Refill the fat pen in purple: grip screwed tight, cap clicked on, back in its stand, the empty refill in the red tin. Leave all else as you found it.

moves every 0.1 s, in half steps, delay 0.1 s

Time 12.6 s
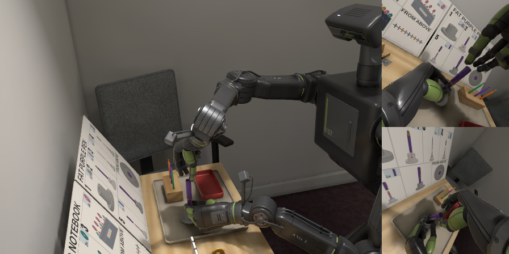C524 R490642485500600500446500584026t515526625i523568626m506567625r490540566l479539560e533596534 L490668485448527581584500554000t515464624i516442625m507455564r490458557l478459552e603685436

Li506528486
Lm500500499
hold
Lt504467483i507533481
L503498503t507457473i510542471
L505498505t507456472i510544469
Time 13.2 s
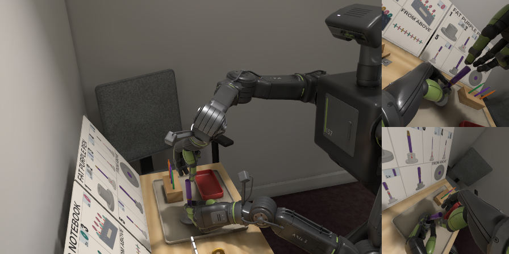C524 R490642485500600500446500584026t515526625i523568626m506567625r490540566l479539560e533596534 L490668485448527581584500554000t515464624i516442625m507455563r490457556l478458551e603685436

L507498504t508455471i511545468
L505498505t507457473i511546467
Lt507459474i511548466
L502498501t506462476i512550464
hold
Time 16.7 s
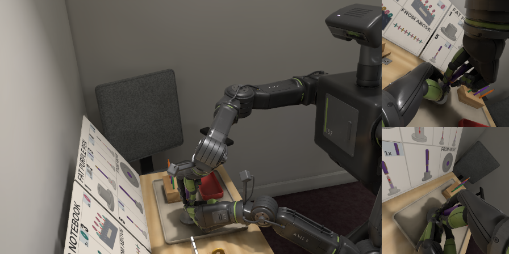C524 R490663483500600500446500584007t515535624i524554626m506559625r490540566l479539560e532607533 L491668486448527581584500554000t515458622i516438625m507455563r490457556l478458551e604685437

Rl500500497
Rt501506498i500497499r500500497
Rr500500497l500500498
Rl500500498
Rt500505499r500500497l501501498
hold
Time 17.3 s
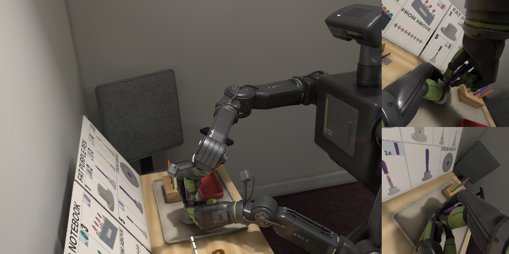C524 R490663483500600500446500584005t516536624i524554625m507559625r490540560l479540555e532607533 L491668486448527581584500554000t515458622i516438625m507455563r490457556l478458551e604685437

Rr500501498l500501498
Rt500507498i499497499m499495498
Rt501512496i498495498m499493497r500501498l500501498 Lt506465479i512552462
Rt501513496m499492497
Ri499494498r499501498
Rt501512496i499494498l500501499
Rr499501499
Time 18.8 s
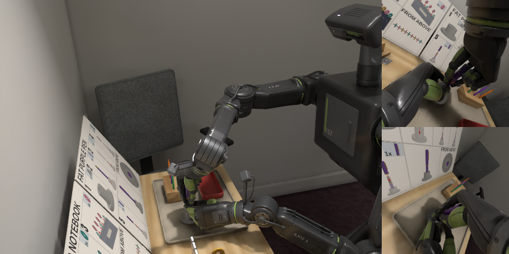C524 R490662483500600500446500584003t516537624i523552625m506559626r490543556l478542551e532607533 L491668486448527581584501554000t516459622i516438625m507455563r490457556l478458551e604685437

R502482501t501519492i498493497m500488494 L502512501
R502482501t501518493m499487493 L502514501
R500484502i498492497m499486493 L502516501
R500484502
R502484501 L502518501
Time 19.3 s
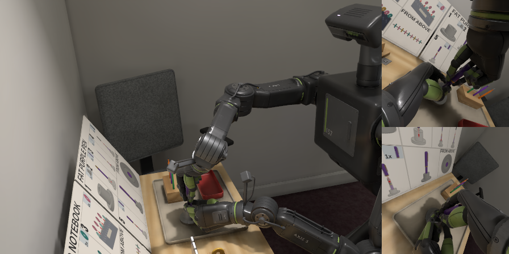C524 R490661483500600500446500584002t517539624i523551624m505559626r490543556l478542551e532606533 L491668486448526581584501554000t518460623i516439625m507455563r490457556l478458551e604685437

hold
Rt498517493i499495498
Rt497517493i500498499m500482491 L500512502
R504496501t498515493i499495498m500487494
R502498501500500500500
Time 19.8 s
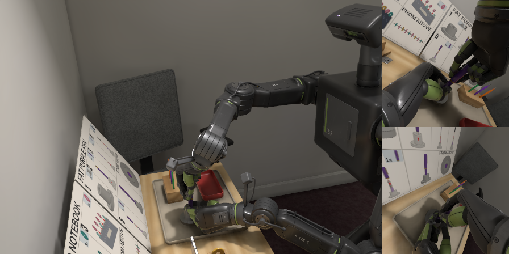C524 R489659483500600500446500584000t519541623i523549624m506559626r490543556l478542551e532605533 L492669486448527581584501554000t518460623i516439625m507455563r490457556l478458551e605685437

Lt502462477
R504500501
hold
hold
Rt498510496i499496498m499492496r500500501l500499501 L499502502
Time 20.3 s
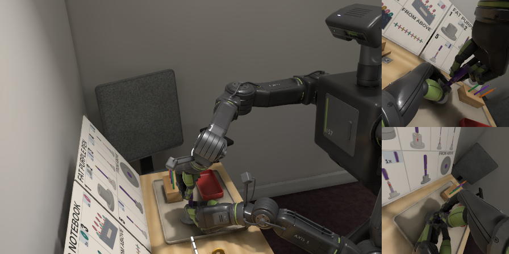C524 R489659484499600500446500584000t519542622i523551625m507558626r490543556l478542551e532605533 L492669486448527581584501554000t517460623i516439624m507455563r490457556l478458551e605685437

Rt497497500i500506500m499501498r500499504l501498503 L499494502
R506502501t496486501i502515501m500508499r500498508l501499505 L500492502
R508504500t496483502i502515501m500509500r500499505l501498507
Rt496483502i500510500m500509500
Rt498492501m499504500r500500502 Lt505463478
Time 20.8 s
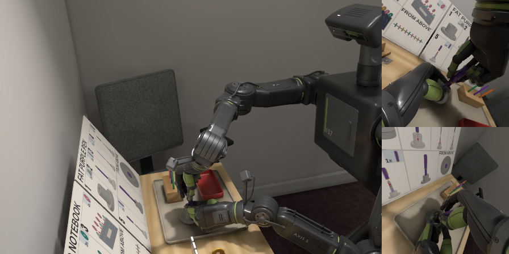C524 R490659483499600500446500584021t516529624i525565626m507566625r490541563l479540557e532605533 L491669486448528581584500554000t515460623i516439625m507455563r490457556l478458551e604685437

Rt499499500i499501500m499501500
Rt500502500m500499500r500500502
Rr500500502
hold
R502494501t500498500i500502500m500502500 Lt502476489i507535482
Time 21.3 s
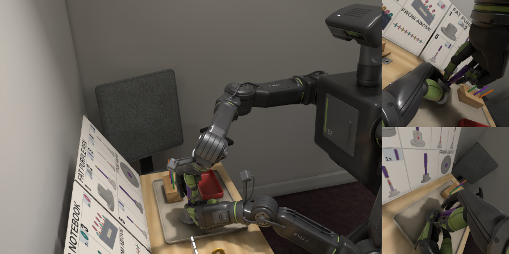C524 R490660483500600500446500584026t515526624i524568626m507568625r490541565l479539559e532605533 L491668486448527581584500554000t515460623i516439625m507455563r490457556l478458551e604685437

R502484501 Lt500496498i501507498
R502468501 Lt500501500i500498500
R501454504 Lt500502499i500495500
R501444504 Lt500509500i500492500m500500502r500501501l500501501
R501442504 Lt500512500i500492500r500502504l500501504
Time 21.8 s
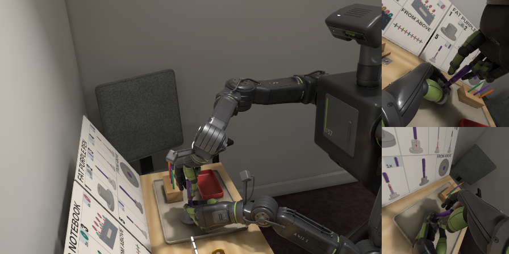C524 R490651484500600500446500584030t514524624i524569626m506570625r490541566l479539559e533600533 L491668486448527581584500554005t515464623i516435625m507455563r490457556l478459551e604685437

R503448503 Lt500510501i499495500m500502507r500501503l500501503
R502460501 Lt500504501i499501501m500502508r500501507l501501505
R502472501 Lt500501501m500501507l501501504
Lm500499505l501501504
Lm500500502r500500502
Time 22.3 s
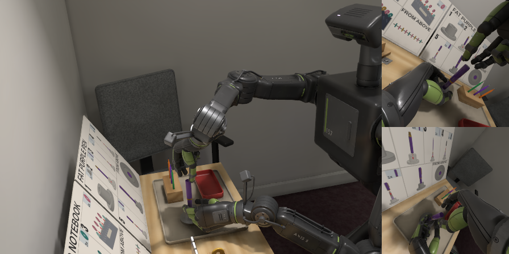C524 R490642484500600500446500584030t514524624i524569626m506570625r490541566l479539559e534596533 L491668486448527581584500554015t515474624i515432626m507457572r490459564l479461558e604685437

Lm499499502r500500502l500500502
hold
L500498500t500499500i500503499
L495496497t500495499i501507498m500500499r500500499l501500499
L495496495t500495500i500506500m501500500r500501500l501500500
Lm500500501
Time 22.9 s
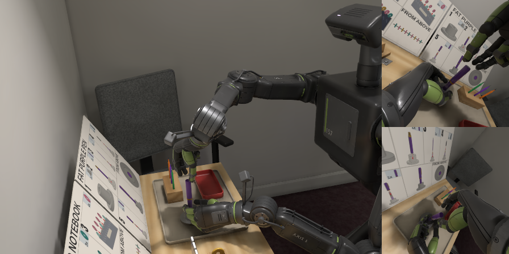C524 R490642484500600500446500584030t514524624i524569626m506570625r490541566l479539559e534596533 L491668485448527581584500554009t515470624i515437625m506456574r490459565l479461559e603685436

Lt500497501i500502501m500500501r500500501
L500496502t500497500i501505500
Lt500496500i501506500
Lt500495500i501506500
Lt500498499i500502499
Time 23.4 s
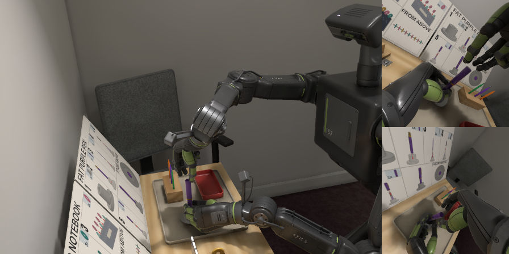C524 R490642484500600500446500584030t514524624i524569626m506570625r490541566l479539559e534596533 L490668485448527581584500554003t515467625i516442626m506456575r490460566l479461560e603685436

Lt501494498i501506497m500500498r500500498l500500499
Lt501490496i502510496m500500497r500500497l500500497
hold
Li501509497m500500497r500500497
Lm500500497r500500497l501499498
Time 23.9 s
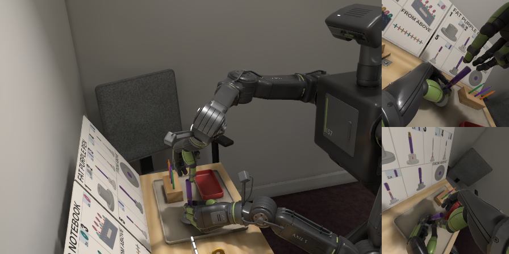C524 R490642484500600500446500584030t514524624i524569626m506570625r490541566l479539559e534596533 L490668485448527581584500554002t515466624i517443625m506456571r490460563l479461557e603685436

Lm500500497l501499498
Lm500500497r500500497l501499498
Lm500500497l500500498
Lm500500497r500499497l500500498
hold
Lm500500497r500499497l500499498
hold
Lt502485495i503515494m500499498r500499499
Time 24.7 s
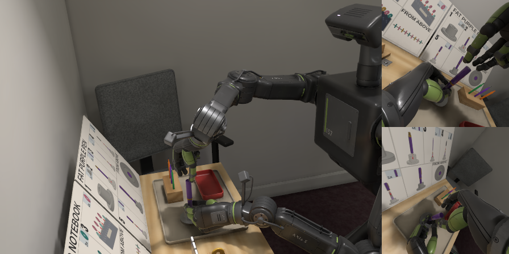C524 R490642484500600500446500584030t514524624i524569626m506570625r490541566l479539559e534596533 L490668485448527581584500554002t515466624i516443625m507456565r490459557l478459552e603685436

Lt503475490i505524489
Lt503471487i505528485r499499500
Lr499499499
Lm500500499l500499499
Li505528486r500499499
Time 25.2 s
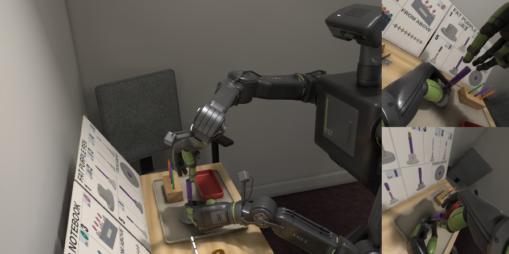C524 R490642484500600500446500584030t514524624i524569626m506570625r490541566l479539559e534596533 L490668485448527581584500554001t515465624i517444625m507455564r490458557l478459552e603685436

hold
Lt505462480i507536478
L503498503t507456472i510543469
L505498505t508455472
L507498504t508455471i511545467
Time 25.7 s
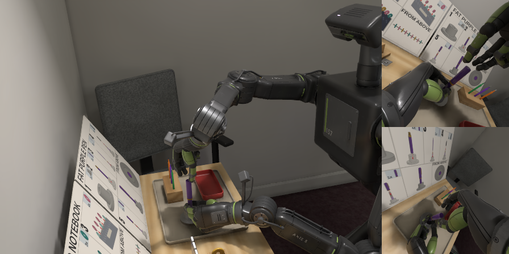C524 R490642484500600500446500584030t514524624i524569626m506570625r490541566l479539559e534596533 L491668485448527581584500554000t515463623i516442625m507455563r490457556l478458551e603685436

Lt508457473
L503498503t507459475i512549465
hold
Lt506462476i512551463
hold
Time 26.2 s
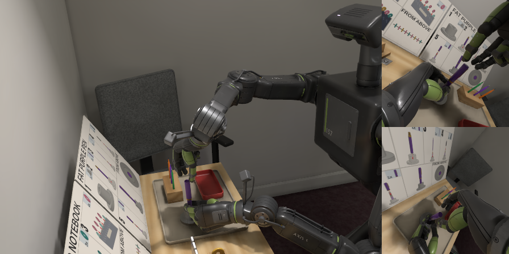C524 R490642484500600500446500584030t514524624i524569626m506570625r490541566l479539559e534596533 L491668485448527581584500554000t515459622i515438626m507455563r490457556l478458551e604685437

R500502500t501503500i500498500m500499500
R501512498t501509498i500496499m500497499r500500499l500500499
R501526496t501503500i500498500m500499500r500499500l500500501
R501540498t500499500m500499500
R502548500r500500501l500500501
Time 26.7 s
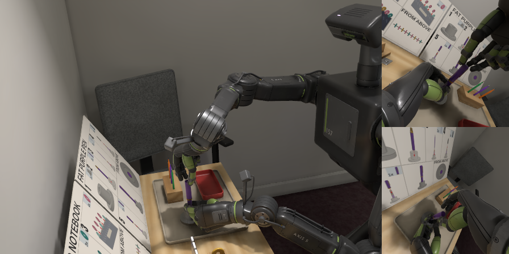C524 R490648483500600500446500584024t515528624i524567625m506568625r490540566l479539560e533599532 L491668485448527581584500554000t515459622i516438626m507455563r490457556l478458551e604685437

R502554501
R501550504 Lt507463477
R501538504
R503524503
R502510501
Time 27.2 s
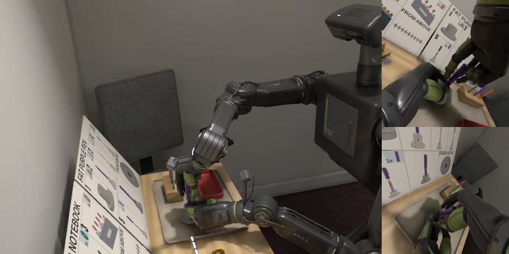C524 R490660483500600500446500584026t515526624i524567626m506568625r490540566l479539560e532605533 L491668485448527581584500554000t515459622i516438626m507455563r490457556l478458551e604685437

hold
hold
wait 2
R503504503t500501500i500499500
R503512503t500505499i500497499m500498499r500500499l500500499
R501514504t500503500i500497500m500497500r499500500
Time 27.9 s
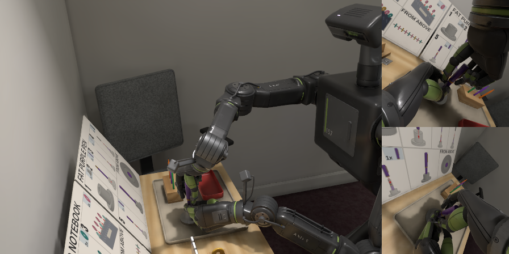C524 R490661483500600500446500584025t515527624i524566625m506567625r490540566l479539560e532606533 L491668485448527581584500554000t515459622i516438626m507455563r490457556l478458551e604685437

R501510504t500503500i500498500m500499500r500500499 Lt507464478i513552462
R501506504t501505499i500497500m500498500r500500498l501500498
Rt500501500i500499500m500500501r500500501l501500500
Rt500504499i500497499m500497499r500500499l500500499
Rt500499501i500499500m499500500r500500501l500500501
Rt500504499i500497499m500498499r500500499l500500499
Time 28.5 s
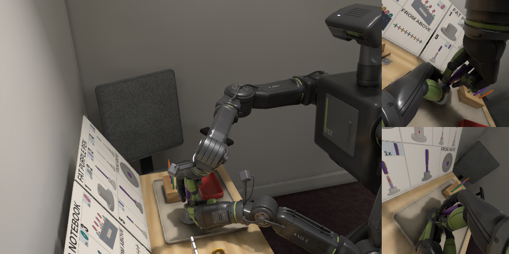C524 R490663483500600500446500584016t515532624i524562625m506564624r490540565l479539559e532607533 L491668485448527581584500554000t515459622i515439626m507455563r490457556l478458551e604685437

Rt500501501i500497501m500497501r500500501l500500501
Rt500502501i500497501
Rt500501501i500497501m500496501
Rt500504500i500494500m500495500
Rt500505500i500493500m500495500
Rt500503500i500493500m500497500
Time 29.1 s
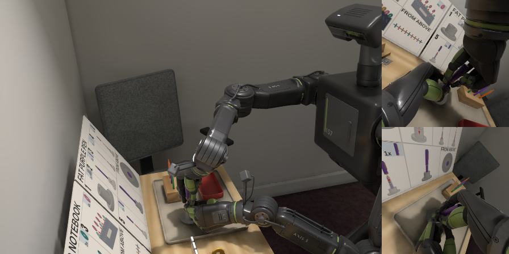C524 R490663483500600500446500584008t515535625i524556626m506559626r490540566l478539559e532607533 L491668485448527581584500554000t515459622i515439626m507455563r490457556l478458551e604685437

Rt500503499i499498499m500498499
Rt500508497i499498498m500496498r500500498l501500498
R502498500r500500497
Rt501511497i499496498m500494498l501501497
Rt500509498r500500497
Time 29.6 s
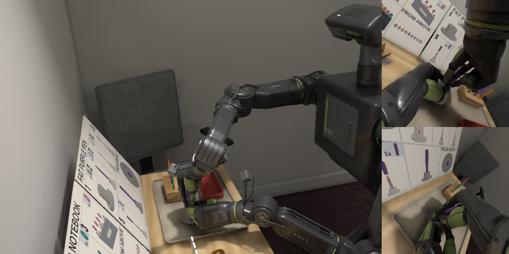C524 R490663483500600500446500584005t515536624i524554626m506559626r490540564l479539558e532607533 L491668485448527581584500554000t515459622i515439626m507455563r490457556l478458551e604685437

Rr500500497l500500498
Rm499493497l500500498 Lt506464478i513552461
Rr500500497l500500498
hold
Rt501510497i499495498m500493497r500501498l500501498
Rt501515495i499493497m500490496
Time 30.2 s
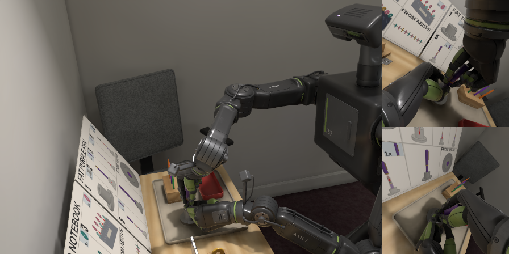C524 R490663483500600500446500584004t515537625i524553626m506558626r490540559l478540553e532607533 L491668485448527581584500554000t515459622i515439625m507455563r490457556l478458551e604685437

Rt502517494i498492497r500501498l500501498
Rt502518493i498493497m500489495
Rr500501498l500501498
Rt501517494 Lt506465479
hold
R500498502500500500500r499501499
hold
R502496501
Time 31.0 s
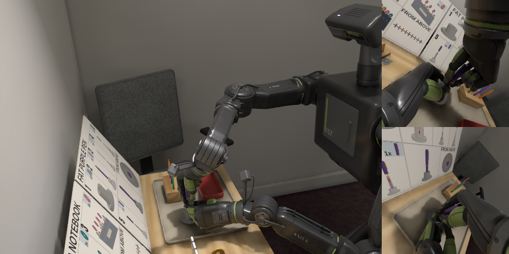C524 R490663483500600500446500584003t516537625i524552625m507558626r490542556l478542551e532607533 L491668485448527581584500554000t515459622i515439625m507455563r490457556l478458551e604685437

R502494501i499495498r500501500 L502500501
R502490501 L502502501
R500486502 L502504500
R500484502t501519493i498493498m498487494 L502508500
R500484502t501521491i498492497m498486493 L502510501
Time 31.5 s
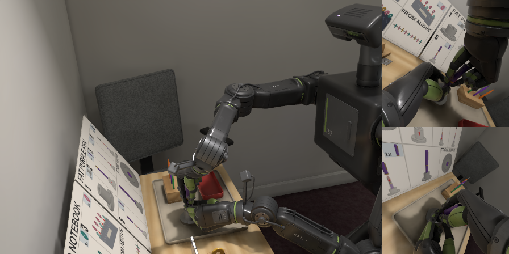C524 R490662483500600500446500584002t516538625i524552625m507559626r490543556l478542551e532606533 L491668485448527581584501554000t516460622i516439625m507455563r490457556l478458551e604685437

R500482502t502523490i497491496m499485492 L502514501
R500482502m500485492
R502482501i498494497m500484492 L502516500t503465480i512552461
R502482501t501522491m499484492
L502518500
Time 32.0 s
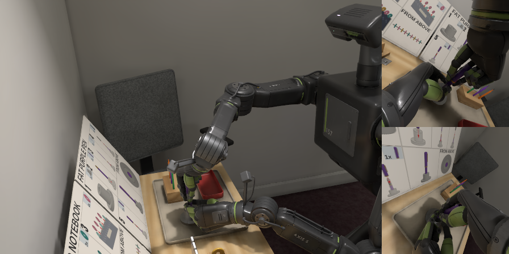C524 R490660483500600500446500584000t518540624i524550624m506559627r490543556l478542551e532605533 L491668485448526581584501554000t518461623i516440625m507455563r490457556l478458551e604685437

R500484502t498520491m499482490 Lt501463478
hold
hold
R502492501t496517493i500500501m502482490
R502498501500500500500t499517492i497492497m502488494
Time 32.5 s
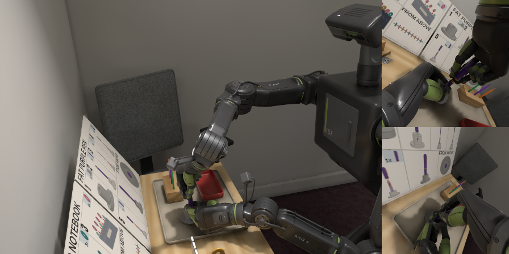C524 R490659484499600500446500584000t519543623i524550625m505557626r490543556l478542551e532604533 L491669485448527581584501554000t517461623i516440625m507455563r490457556l478458551e605685437

R502500501
Rt500516493i497489495m496489495
hold
Rt500515494
Rt500509496i498492497m499493496 L498506500
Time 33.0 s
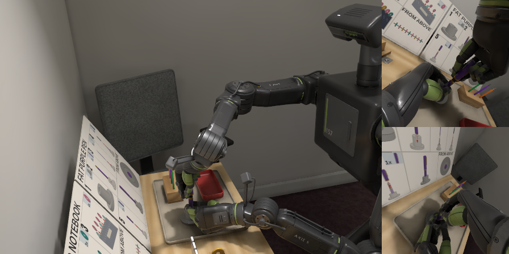C524 R489658484498600500446499584000t517546622i525552626m506555625r490543556l478542551e532604533 L492669485448527581584501554000t517461623i516440625m507455563r490457556l478458551e605685437

Rt500502499i499498499m500498499 L498498500
R508500500t500498500i500502501m500502500 L498492500
R508494498t499495499i500504500m500503499 L498492500
R508492498t498492500i500508500m500506500r500499501l500500501
R506494499t497486501i500512500m500510499r500498503l500498504
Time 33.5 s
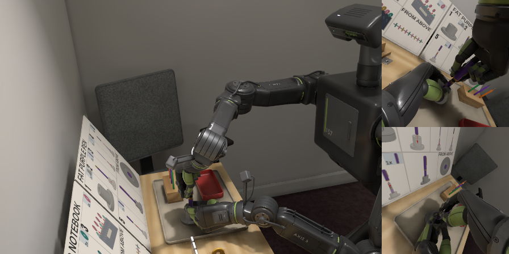C524 R489657483499600500446500584001t519542622i525557626m506560626r490543556l478542551e532604533 L491669485448528581584500554000t515461623i516440625m507455563r490457556l478458551e604685437

Rt496484502i499510500m500509499r500497504l500499503
Rt496487502i499505499m500505499r500499506l501498505
Rt499495501m500499500r500499504l501500503
Rt500500501l500500503
Rr500500502l500500502
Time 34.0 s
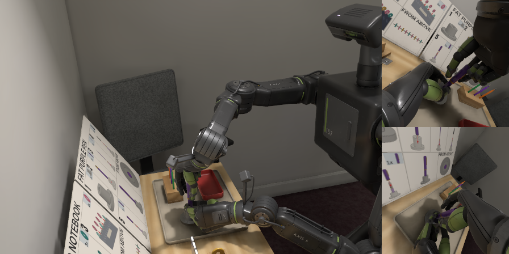C524 R490657483499600500446500584025t515527624i524566625m506567625r490540562l478540556e532604532 L491668485448527581584500554000t515461623i516440625m507455563r490457556l478458551e604685437

R502500501r500500502
Rr500500502
R502500501r500500502l501500501
hold
hold
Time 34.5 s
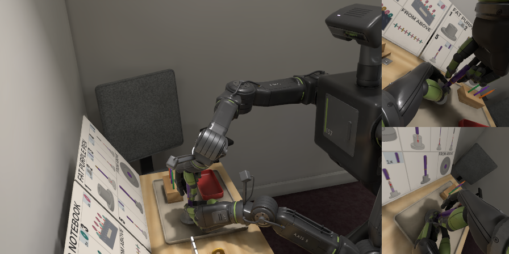C524 R490658483500600500446500584022t515528624i524566625m506566625r490540565l479540559e532604532 L491668485448527581584500554000t515461623i516440625m507455563r490457556l478458551e604685437

R505496505l500499501
R508496508t500505500i500496500m500496500
hold
R503496505t500505500i500496500m500496500
Rt500505500i500496500m500496500
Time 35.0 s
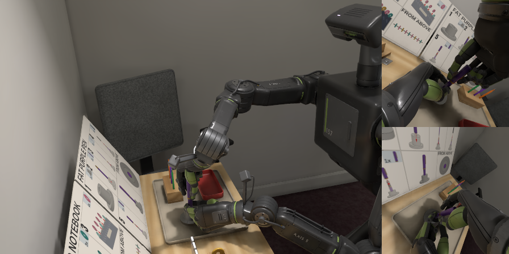C524 R491657484499600500446500584014t515533625i524562625m506562625r490540566l478539560e532603534 L491668485448527581584500554000t515461623i516440625m507455563r490457556l478458551e604685437

Rt500505500i500496500m500496500
Rt500503500i500496500m500495500
Rt500500499i500495500m500501500
Ri500495500
Rt500506499i499500500m500497499
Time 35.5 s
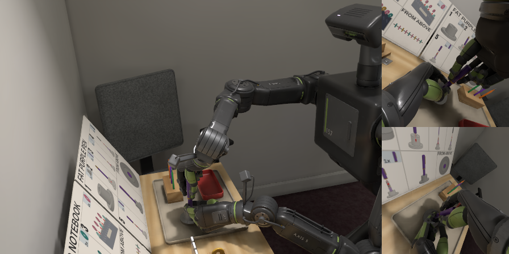C524 R491657484500600500446500584010t515533625i524557626m506561626r490540566l478539560e532603534 L491668485448527581584500554000t515461623i516440625m507455563r490457556l478458551e604685437

Rt501511497i499499498m500494498r500500498l501501498
Rt501509498i499500499m500495499r500500497
Rt501509498i499498499l501500497
Rt500508498i499497499r500500497l500500498
Ri499496499m499495498r500500497l500500498
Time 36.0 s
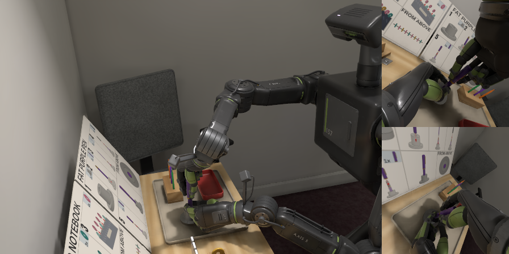C524 R491657484500600500446500584008t516536625i523558625m507560626r490540563l479539557e532603534 L491668485448527581584500554000t515461623i516440625m507455563r490457556l478458551e604685437

Rl500500498
Rr500500497l501501498
Rm500495498l500501498
hold
Rr500501498l500501498
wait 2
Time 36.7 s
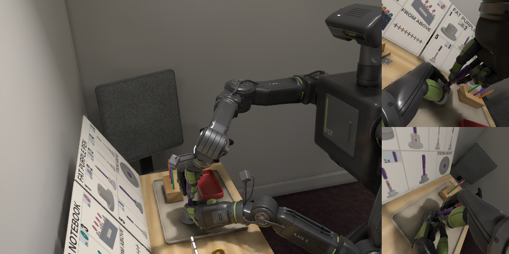C524 R491657484500600500446500584008t516536625i523558625m506560626r490541558l479541553e532603534 L491668485448527581584500554000t515461623i516440625m507455563r490457556l478458551e604685437

Rr500501499 Lt504463479i512551461
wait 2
R500486502500494500500
R502472501500488500500
R502460501500482500500
R502454501500478500500 L502498501
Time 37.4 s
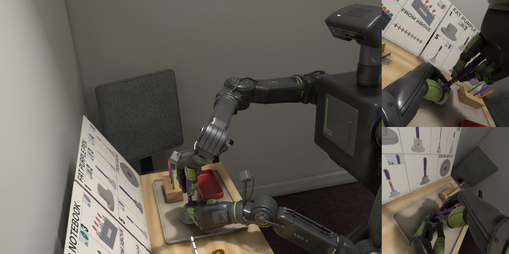C524 R491653484500600500439500580008t516536625i523558625m506560626r490542557l479541552e531600536 L491668485448527581584500554000t515461623i516440625m507455563r490457556l478458551e604685437

R502452501500476498500t499508498i500497499r499501500
R504454501500474498500
R508458506500466500500e498460535
R513468513500458500500e498456550
R521482520502444500500
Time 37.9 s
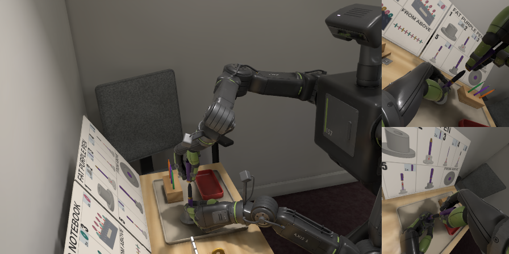C524 R492642485500600500419500558008t515536625i524557625m506560626r490542557l479541552e531590545 L491668485448527581584500554000t515461623i516440625m507455563r490457556l478458551e604685437

R526498524502434500500t500509497m500494497r500501499l500500499
R529504526500430498500
R529506526500428498500
R528508524502428500500e492524588
R526514523502432500500e495532583
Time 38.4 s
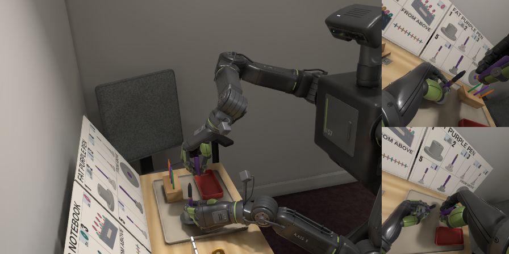C524 R499643492500600502400500497008t515536625i524557625m506560625r490543556l478541551e529590569 L491668485448528581584500554000t515461623i516440625m507455563r490457556l478458551e604685437

R521532520500442500500i499497499m500493497r500500499l500501500e500530568
R518548516500456500500t500510497
R513564511500472498500
R507576504500482498500
R502582501500488500500i499496499
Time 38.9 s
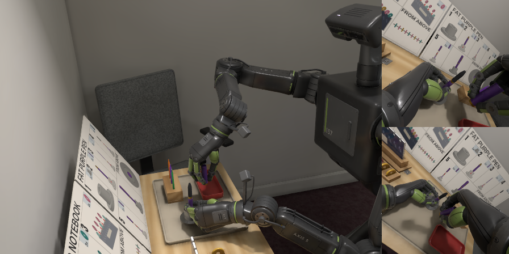C524 R503657495500600502408501460008t515536625i524557625m506560625r490543556l478542551e528600581 L491668486448528581584500554000t515461623i516440625m507455563r490457556l478458551e604685437

R502578501500490500500
R502562501500490500500
R502544500
R502522500500498500500
R502506500
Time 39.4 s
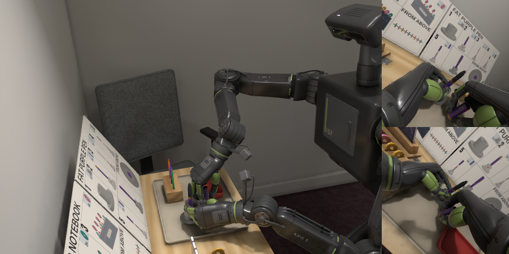C524 R503673495500600502411501454008t515536625i524557625m506560625r490543556l478542551e527608582 L491668486448528581584500554000t515461623i516440625m507455563r490457556l478458551e604685437

hold
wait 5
R501502498
R501506498
R502510500
R500510502
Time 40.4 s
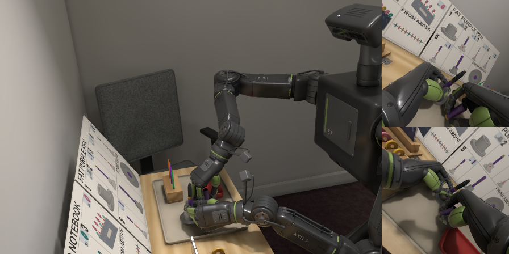C524 R503674495500600503411501454008t515536625i524557625m506560625r490543556l478542551e527609581 L491668486448528581584500554000t515461623i516440625m507455563r490457556l478458551e604685437

R500508502500498502500
R502506500
R502502500500500500500
hold
hold
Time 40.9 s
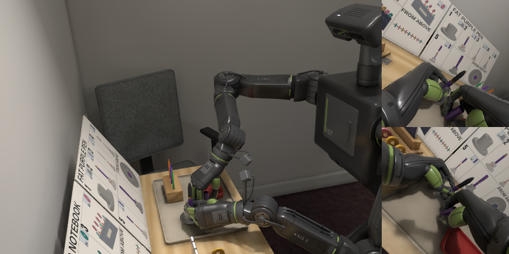C524 R503676495500600503411501453008t515536625i524557625m506560625r490543556l478542551e527610581 L491668486448528581584500554000t515461623i516440625m507455563r490457556l478458551e604685437

R502498500t500505498i500498499m500496498
Rt500499500i500499500m500499500
Rt500498500i500502500m500502500
Rt500497500i500505500m500505500
Rt500490500i500511500m500511500r500499502l500499501
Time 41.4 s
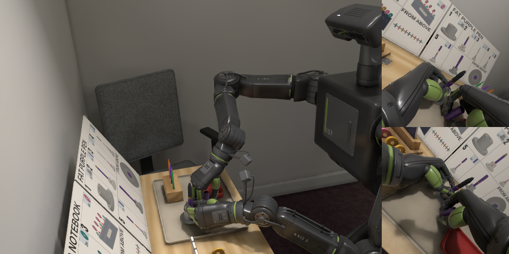C524 R503676495500600503411501454012t515533625i524559625m506562625r490543556l478542551e527610581 L491668486448528581584500554000t515461623i516440625m507455563r490457556l478458551e604685437

Ri500511500m500510500r500497503l501498505
Rt500494500i500507500m500504500r500499505l500499503
Rr500499503l501498505
Rm500498500r500500502l501499504
Rr500501504
